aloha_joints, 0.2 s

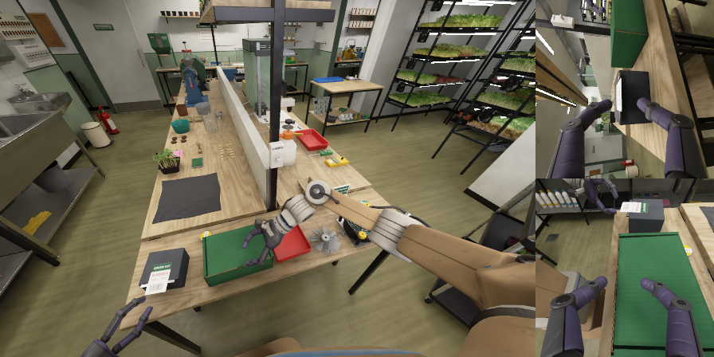R joints 43 22 -48 73 -69 -2 118, 389 -42 1002, -4 75 -66, 100 -1 -7, 48, tips 0 -33 146, 0 31 147. L joints -11 49 -47 84 20 31 44, 343 275 955, 78 -60 -18, -21 2 -98, 36, tips 0 26 146, 0 -26 147. Torso joints 693. Base. Camera 95 -22 1572, 73 -22 -65, -29 -96 0
[-0.200, 0.857, -0.813, 1.474, 0.356, 0.546, 0.765, 0.28, 0.000, 0.026, 0.146, 0.000, -0.026, 0.147, 0.752, 0.379, -0.844, 1.268, -1.205, -0.042, 2.052, 0.38, 0.000, -0.033, 0.146, 0.000, 0.031, 0.147, 0.693, 0.000, 0.000, 0.000]

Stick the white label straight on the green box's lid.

[-0.200, 0.858, -0.813, 1.476, 0.355, 0.544, 0.766, 0.28, 0.000, 0.026, 0.146, 0.000, -0.026, 0.146, 0.771, 0.444, -0.792, 1.248, -1.199, 0.005, 2.031, 0.39, 0.000, -0.034, 0.146, 0.000, 0.032, 0.146, 0.693, 0.000, 0.000, 0.000]
